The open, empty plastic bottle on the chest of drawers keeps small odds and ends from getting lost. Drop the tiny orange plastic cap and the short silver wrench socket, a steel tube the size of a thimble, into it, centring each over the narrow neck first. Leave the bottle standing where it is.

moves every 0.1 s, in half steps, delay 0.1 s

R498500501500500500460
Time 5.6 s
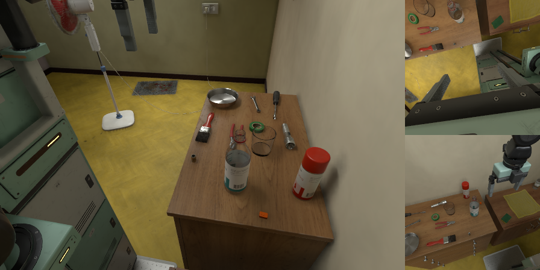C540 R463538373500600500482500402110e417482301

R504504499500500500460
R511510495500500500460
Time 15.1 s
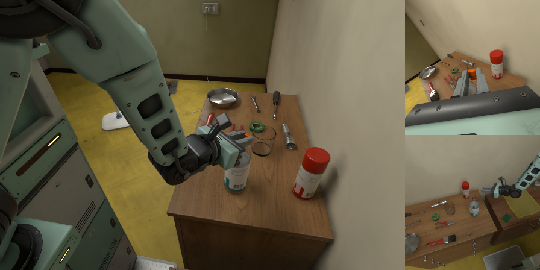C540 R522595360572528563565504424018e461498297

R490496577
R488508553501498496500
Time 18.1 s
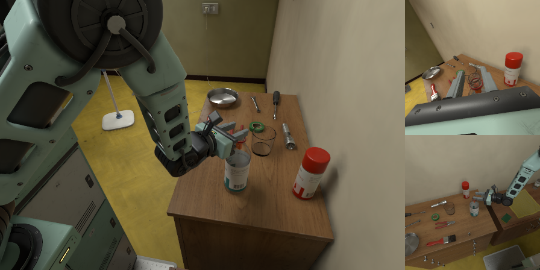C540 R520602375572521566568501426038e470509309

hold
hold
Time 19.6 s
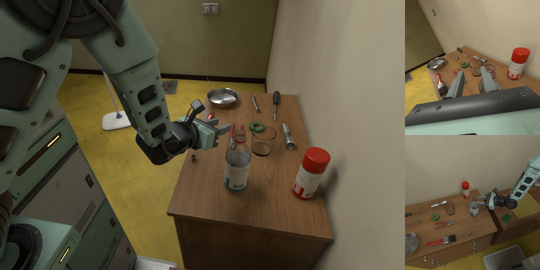C540 R507601380566533567572495431038e461502311

R469528538467482515500
R468532536467482515500
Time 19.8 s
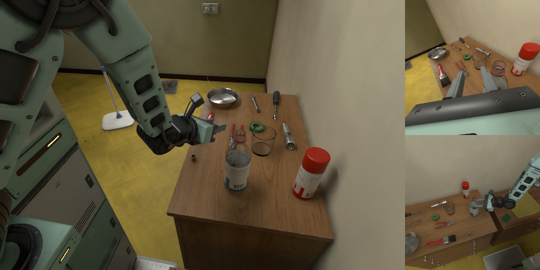C540 R504605384560544567577491437038e458500313

R472534533467482515500
R472534533467482515500
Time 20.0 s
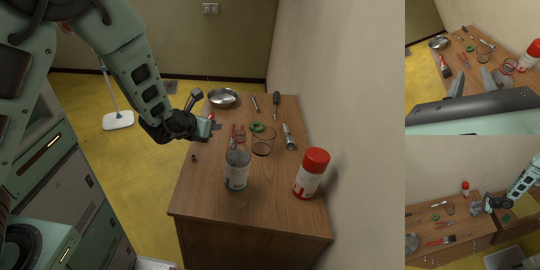C540 R501608388553555565581488443038e455499315

R471536531467484515500
R471538529465484516500
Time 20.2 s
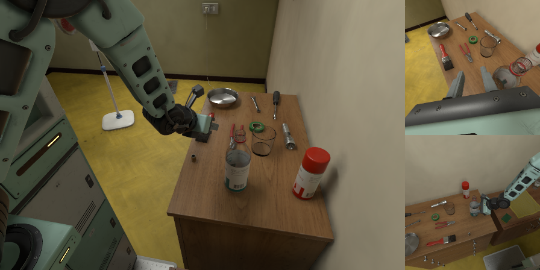C540 R498612391546565561586486450038e454499317

R471540529465482516500
R472540526467482515500
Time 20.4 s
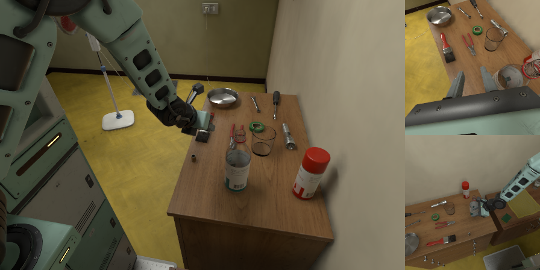C540 R495616394539574555589486457038e451500322

R473540524467482515500
R475540523467484515500
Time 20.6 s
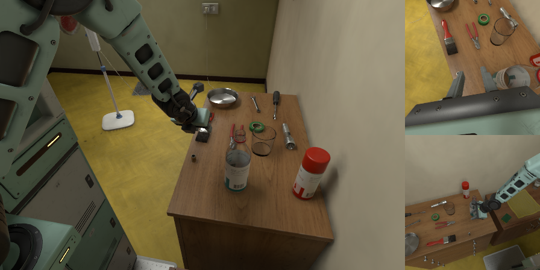C540 R493620397531582547592486465038e449502328

R475540523467484515500
R477542521467484515500
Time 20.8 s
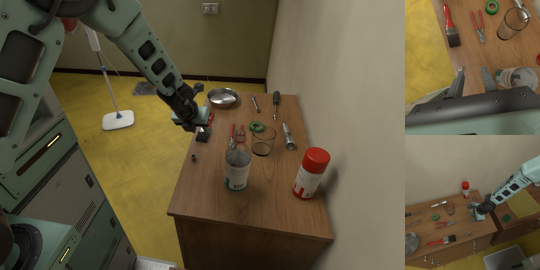C540 R490624400523589539595487472038e447504334

R476542519467482515500
R476544517466482513500
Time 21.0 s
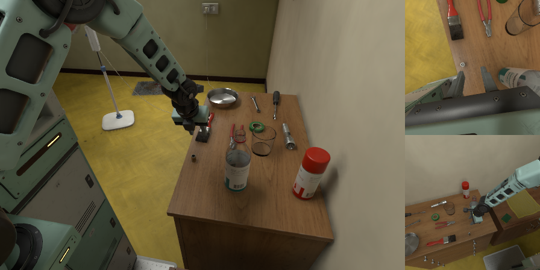C540 R488628402516594529597490479038e445508340

R476546519468482513500
R477554521469484515500
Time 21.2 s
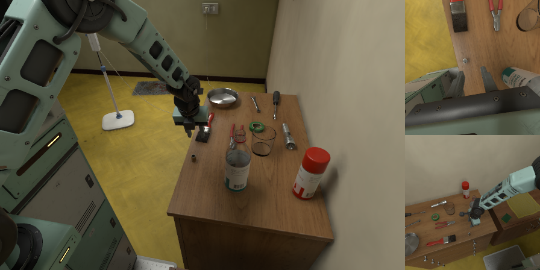C540 R485633404510598519599493486038e445513346

R479564520474488511500
R481570520483492507500
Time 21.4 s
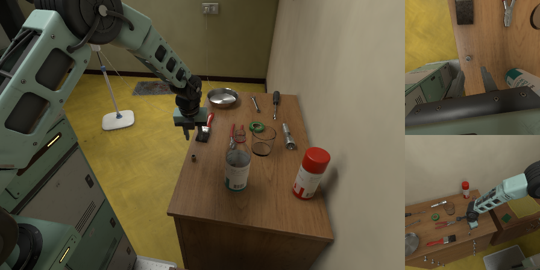C540 R483639406504600508600497493038e446520352

R487558512493494504500
R495538504
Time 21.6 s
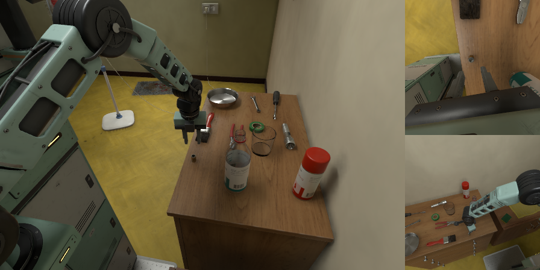C540 R481646408501600501600499496038e446528357

R498516501500500500500
hold
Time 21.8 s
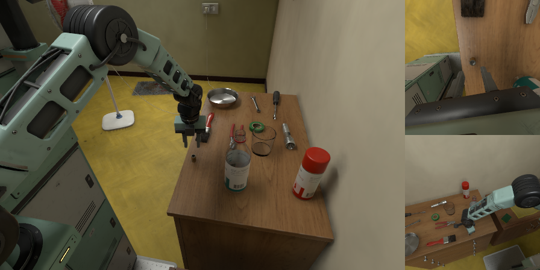C540 R481650409500600500600500498038e447531359

hold
hold
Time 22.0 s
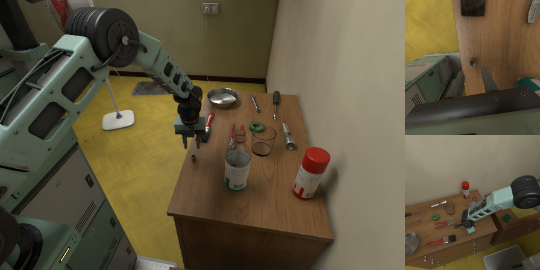C540 R481651409500600500600500498038e447532359

hold
R498508501
R498520501
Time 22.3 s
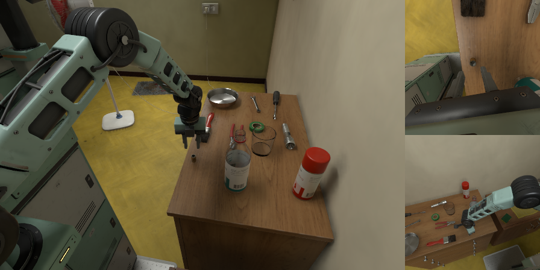C540 R481651409500600500600500497038e447532359

R498540501
R498552501
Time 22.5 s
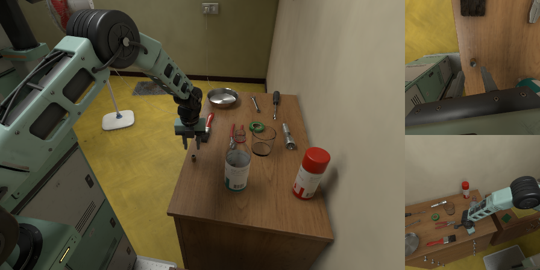C540 R481653409500600500600500497038e448533360

R498552499
R499542498
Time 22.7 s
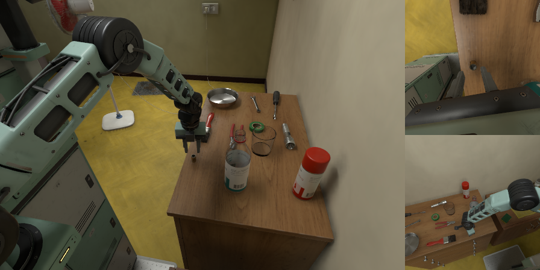C540 R481659409500600500600500497038e449537361

R500530500
R500520500
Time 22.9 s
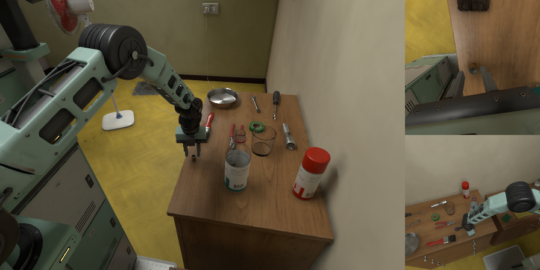C540 R481663409500600500600500497038e449541362

hold
R498502499
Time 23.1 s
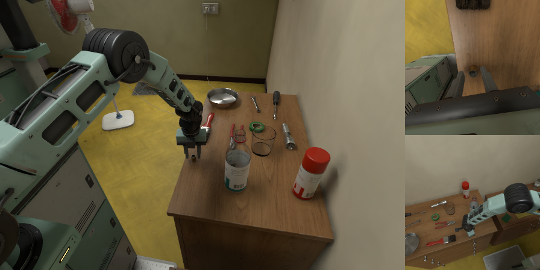C540 R481666409500600500600500497038e450542363

hold
hold
hold
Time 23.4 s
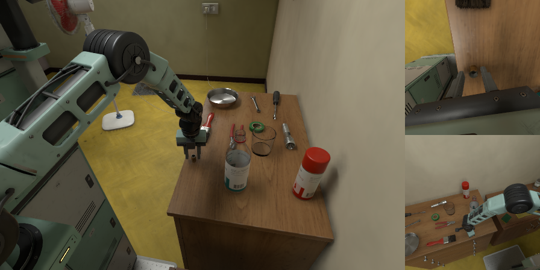C540 R481666409500600500600500497038e450543363

R500498500500500500478
hold
hold
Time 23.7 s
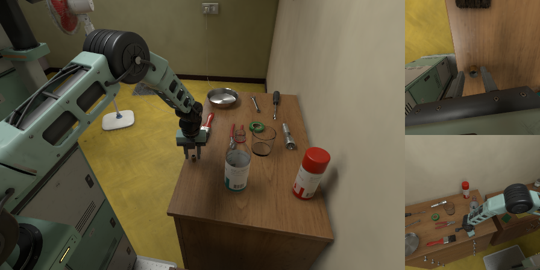C540 R481666409500600500600500497038e450543363

R498500499
hold
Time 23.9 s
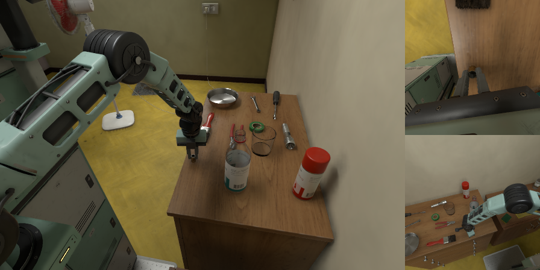C540 R481666409500600500600500497018e450543363

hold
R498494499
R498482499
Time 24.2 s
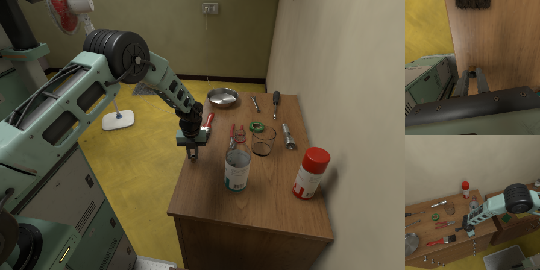C540 R481666409500600500600500497018e450543363

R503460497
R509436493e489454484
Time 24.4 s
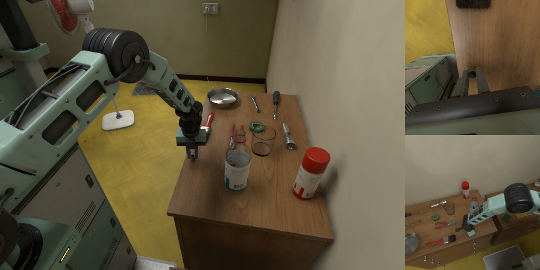C540 R481665409500600500600500497018e450541362

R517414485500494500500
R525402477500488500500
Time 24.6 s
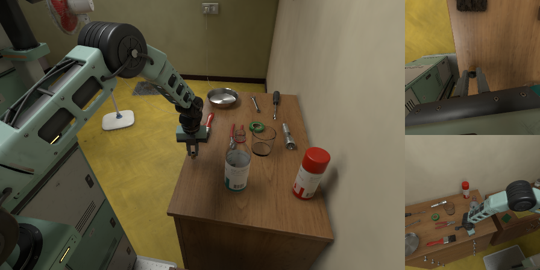C540 R482659409500600500600500497018e449537361

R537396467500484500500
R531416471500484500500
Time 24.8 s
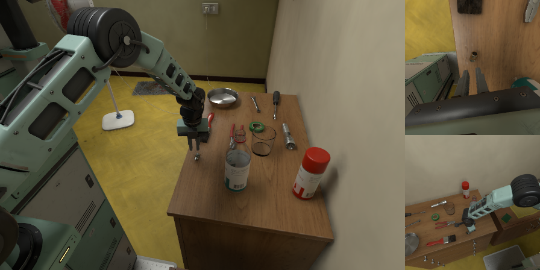C540 R484649406500600500600500501016e449530357

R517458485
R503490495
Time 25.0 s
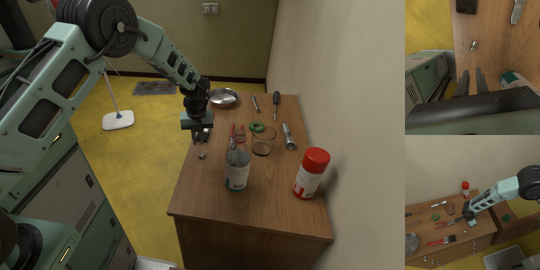C540 R488639403500600501600500507016e450524352

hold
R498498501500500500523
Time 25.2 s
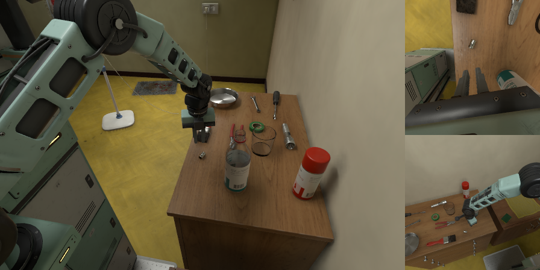C540 R488638403500600500600500509016e450523351

R499504504500502500500
R500514508500504500500
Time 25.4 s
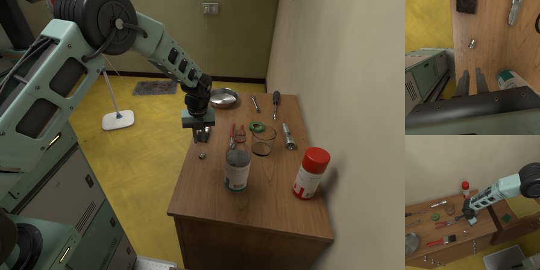C540 R488638403500600500600500509016e450523351

R502522514500512500500
R503526518500522500500
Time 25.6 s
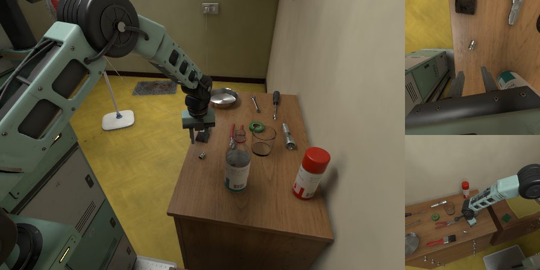C540 R489640404500600500600500506039e451524352

R503528520500532500500
R503528520500536500500
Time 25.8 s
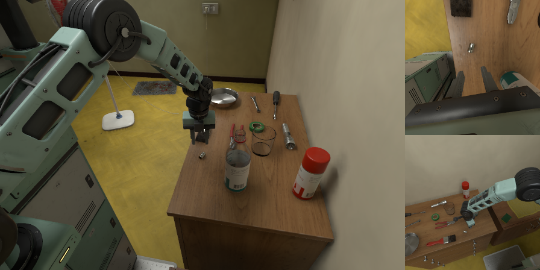C540 R489643406500600500600500497039e451527354

R503528520500536500500
R503530520499536498500
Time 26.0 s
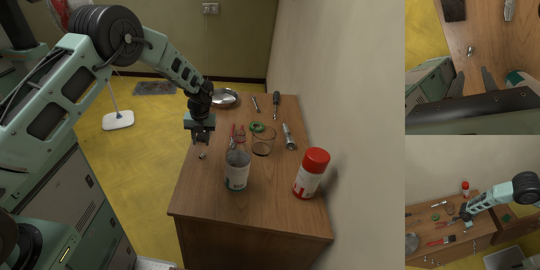C540 R490646408500600500599500484039e451531356

R503530520499538498500
R503530518500538500500
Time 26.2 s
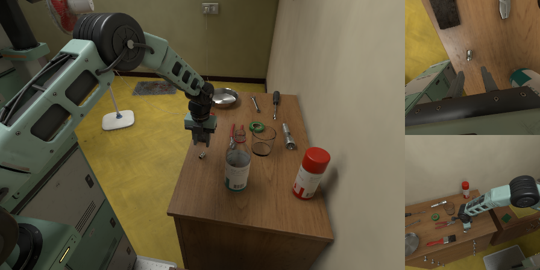C540 R490649410500600500596500471039e450534359

R505530517502536499500
R504532515502536499500
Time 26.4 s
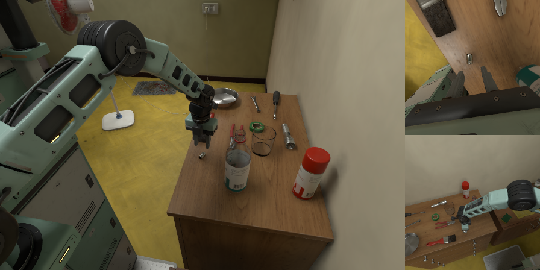C540 R491653412500600500591500458039e450538361

R503542518500530500500
R503558518500522500500
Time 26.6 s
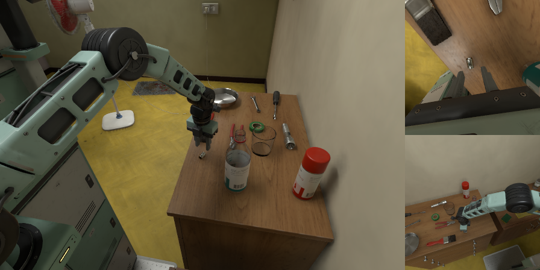C540 R491656414500600500585500447039e449542363

R502562514500514500500
R500550508
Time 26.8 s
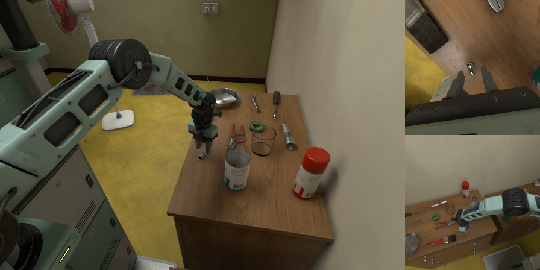C540 R492663415500600500581500441039e450548365

R499534502
R500524500
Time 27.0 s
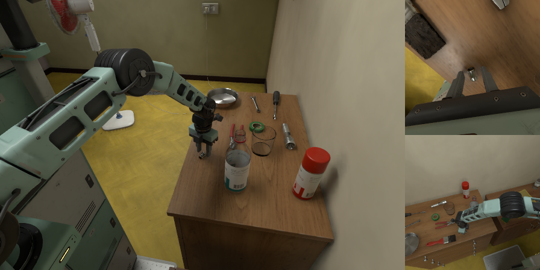C540 R492668416500600500580500440039e451553366

R500512500
hold
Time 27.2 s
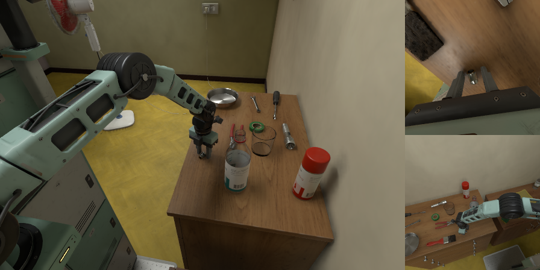C540 R492670416500600500580500440039e451555366

hold
R498500499
hold
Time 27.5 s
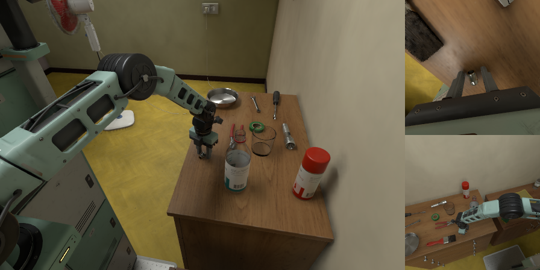C540 R492670416500600500580500440039e451556366

hold
hold
R498498499500500500475
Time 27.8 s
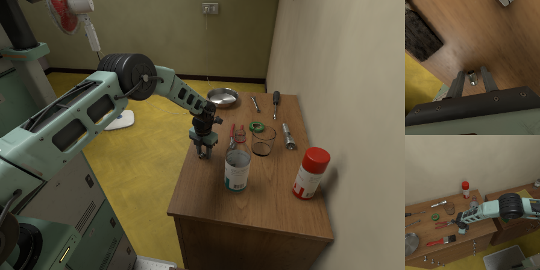C540 R492670416500600500580500440039e451556366

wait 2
R500498500
hold
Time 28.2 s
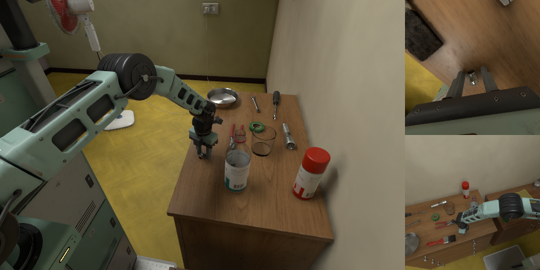C540 R492670416500600500580500440039e451555366

hold
R498494501
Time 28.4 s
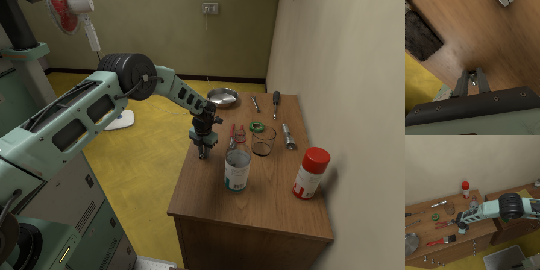C540 R492670416500600500580500440020e451556366

R498486501
R499468498
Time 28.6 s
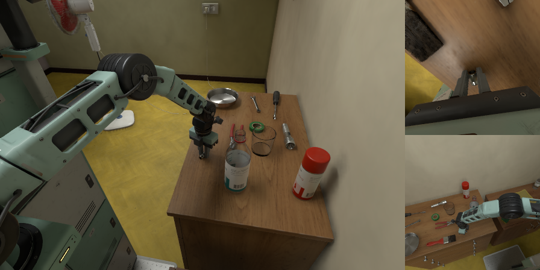C540 R492670416500600500580500440020e451555366

R503444495501500498500
R506424492506500492500
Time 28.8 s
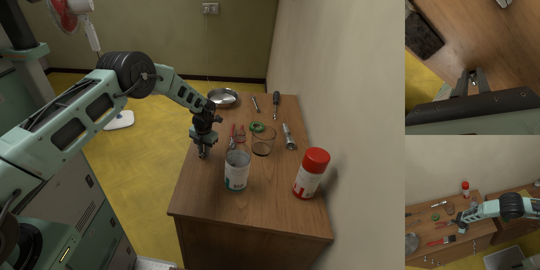C540 R492668416500600500580500440020e451553366

R509414489515502486500e471406479
R513414486523504477500e467398472
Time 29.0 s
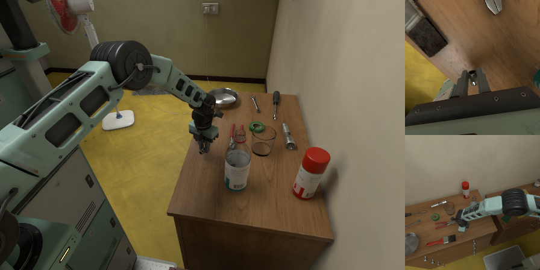C540 R493660416502600502580500440020e450546364

R515422486526506474500e472406466
R515434486528506474500e474420466
